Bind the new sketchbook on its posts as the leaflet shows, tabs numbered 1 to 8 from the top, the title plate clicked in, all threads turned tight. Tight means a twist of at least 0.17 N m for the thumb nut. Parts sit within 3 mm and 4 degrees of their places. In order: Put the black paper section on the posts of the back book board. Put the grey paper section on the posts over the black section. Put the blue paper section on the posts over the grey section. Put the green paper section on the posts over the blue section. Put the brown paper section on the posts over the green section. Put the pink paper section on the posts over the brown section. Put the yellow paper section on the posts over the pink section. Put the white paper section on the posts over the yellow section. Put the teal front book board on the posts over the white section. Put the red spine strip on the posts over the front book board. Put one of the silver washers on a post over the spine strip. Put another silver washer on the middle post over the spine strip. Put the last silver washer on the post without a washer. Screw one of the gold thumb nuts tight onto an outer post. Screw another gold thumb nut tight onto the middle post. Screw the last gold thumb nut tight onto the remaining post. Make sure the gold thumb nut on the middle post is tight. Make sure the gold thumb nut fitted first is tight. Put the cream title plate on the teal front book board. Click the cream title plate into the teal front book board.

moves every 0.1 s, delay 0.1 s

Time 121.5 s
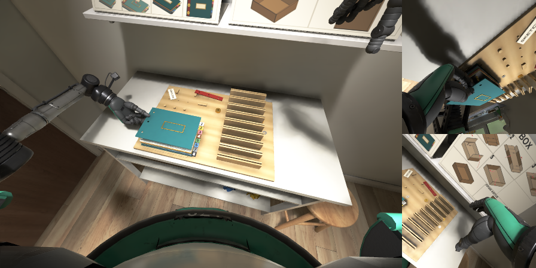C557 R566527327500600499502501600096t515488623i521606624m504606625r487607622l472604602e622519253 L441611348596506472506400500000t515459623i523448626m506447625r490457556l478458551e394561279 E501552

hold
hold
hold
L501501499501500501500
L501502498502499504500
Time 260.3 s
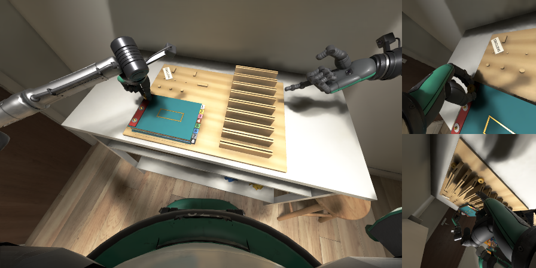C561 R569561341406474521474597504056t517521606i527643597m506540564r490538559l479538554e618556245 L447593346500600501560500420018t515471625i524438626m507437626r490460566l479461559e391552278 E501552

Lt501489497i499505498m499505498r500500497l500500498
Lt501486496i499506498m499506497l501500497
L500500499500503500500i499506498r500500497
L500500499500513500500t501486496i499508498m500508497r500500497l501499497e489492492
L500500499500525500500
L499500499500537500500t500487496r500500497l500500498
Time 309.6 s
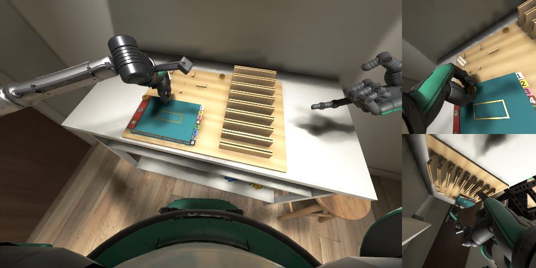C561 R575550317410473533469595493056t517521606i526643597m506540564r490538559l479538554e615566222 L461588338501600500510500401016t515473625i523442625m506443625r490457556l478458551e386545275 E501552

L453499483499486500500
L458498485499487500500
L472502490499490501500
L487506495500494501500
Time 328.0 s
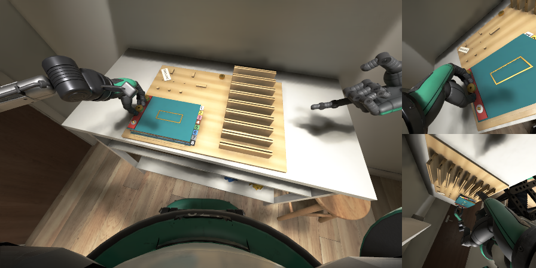C561 R575550317410473533469595493056t517521606i526643597m506540564r490538559l479538554e615566222 L443593331501600500502500400027t514474624i523432626m506431625r490460566l478461559e374539258 E501552

L500499501500457501500
L500500500500466501500
L500500500499481501500
L500500500499493501500
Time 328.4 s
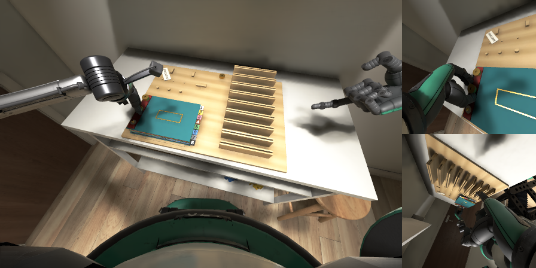C561 R575550317410473533469595493056t517521606i526643597m506540564r490538559l479538554e615566222 L443592331501600501555501416027t514474624i523432626m506431625r490460566l479461559e381544269 E501552

hold
hold
Lt501498500i500503500m500503500
Lt501495500i500505500m500505500
Li500506500m500505500
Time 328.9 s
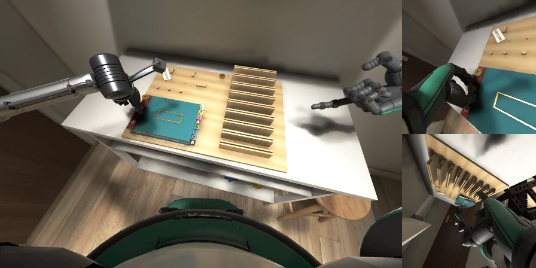C561 R575550317410473533469595493056t517521606i526643597m506540564r490538559l479538554e615566222 L443592332500600501557500418027t515474624i524433626m506432625r490460566l479461559e382544269 E501552

Lt500501500i500506500m500505500
Li500506500m500505500
Li500501500m500505500
L500500499t500498500i500502499m500501500
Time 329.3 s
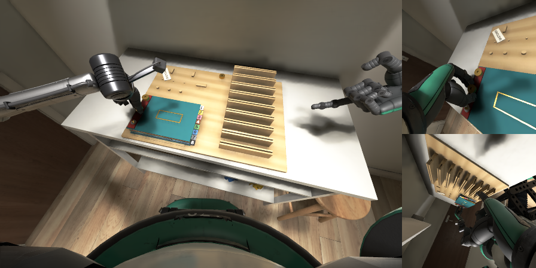C561 R575550317410473533469595493056t517521606i526643597m506540564r490538559l479538554e615566222 L443592332500600500557500418020t515474625i524439626m506439626r490460566l479461559e382544269 E501552

Lt501493499i499504499m500501499r500500499
Lt501488497i499507498m500503498r500500497l500500497
Lt501491498i499506498l501500497
L500500500500502500500t501491498i499507498m499504498r500500497
L500500500500511500500r500500497l501499498
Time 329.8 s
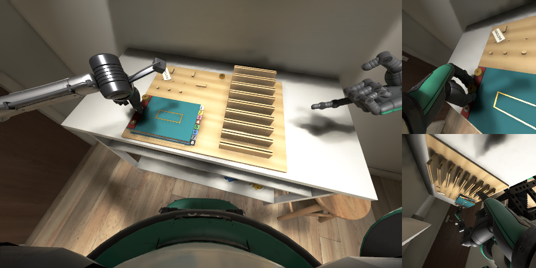C561 R575550317410473533469595493056t517521606i526643597m506540564r490538559l479538554e615566222 L443592331500600500557500418018t515472624i524439626m507439625r490460563l479461557e382544269 E501552

L500500499500523500500l501500498
L500500499499536500500r500500497l500500498
L501501499499546500500t500490498i499508498m500504499l500500498
L501501499500551499500t500489497i498509497r500499497l500500498
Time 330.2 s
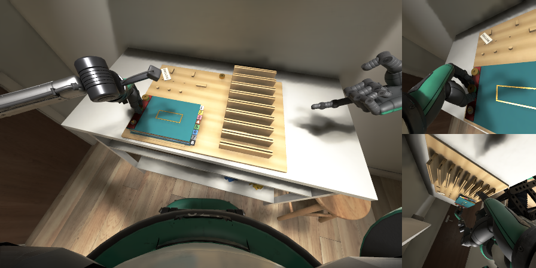C561 R575550317410473533469595493056t517521606i526643597m506540564r490538559l479538554e615566222 L443592332500600499521500402017t515472624i524439626m506439625r490460560l479460554e375539259 E501552

L500501498500551499500t500488497m500505498l500499498
L500501498500548499500r500499498
L500501499500545499500t501489497r499499498l500499499
L500501499499544499500i499510497m500506498l500499499
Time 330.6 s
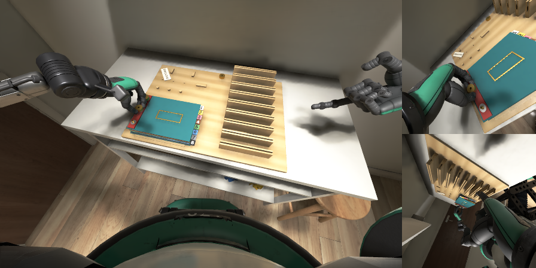C561 R575550317410473533469595493056t517521606i526643597m506540564r490538559l479538554e615566222 L443592332499600500452500412017t514471624i524439626m506439625r490459557l479459552e372534250 E501552

L500501499499544499500e503500510
L500501499499546499500r500498499
L499501499500549499500
L499501498500551499500
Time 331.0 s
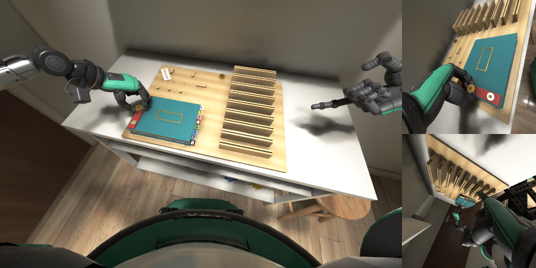C561 R575550317410473533469595493056t517521606i526643597m506540564r490538559l479538554e614566222 L443592332500600500409500459017t514471624i525439626m506439625r490457556l478458551e374536257 E501552

L499501499499551500500
L499501499499551500500
L498500499499552500500e526508539
L498500500499549500500
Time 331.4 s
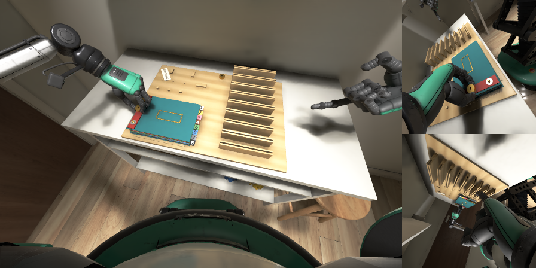C561 R575550317410473533469595493056t517521606i526643597m506540564r490538559l479538554e614566222 L443592332501600500405501531017t514471624i525440626m506439625r490457556l478458551e383541272 E501552

L498500500500541501500
L498500500500529501500
L498500500500514501500
hold
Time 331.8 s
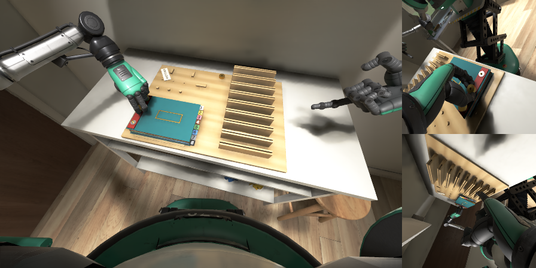C561 R575550317410473533469595493056t517521606i526643597m506540564r490538559l479538554e614566222 L443592331500600500433501575017t514471624i525440626m506439625r490457556l478458551e390543281 E501552

hold
L498500500500498500500t502493498i498505498m500504498
L498500500500495500500t500499500i500501500m500501500
L499500500500486501500t500501500i500499500m500499500
